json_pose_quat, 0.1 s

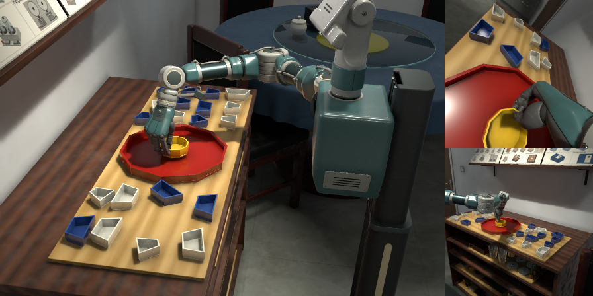R 537 -257 63, -7 -18 -98, 30 93 -19, 0, tips 15 39 124, 23 53 125, 6 53 125, -10 43 56, -22 42 51. Base. Camera 174 1240 944, 11 -86 -49, -99 -14 3
{"arm": {"position": [0.537, -0.257, 0.063], "rotation": [0.022, -0.154, -0.983, 0.095], "gripper": 0.000, "thumb": [0.015, 0.039, 0.124], "index": [0.023, 0.053, 0.125], "middle": [0.006, 0.053, 0.125], "ring": [-0.010, 0.043, 0.056], "little": [-0.022, 0.042, 0.051]}, "base": [0.000, 0.000, 0.000]}

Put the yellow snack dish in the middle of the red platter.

{"arm": {"position": [0.537, -0.257, 0.055], "rotation": [0.021, -0.154, -0.983, 0.096], "thumb": [0.017, 0.059, 0.116], "index": [0.021, 0.044, 0.122], "middle": [0.006, 0.046, 0.121]}}
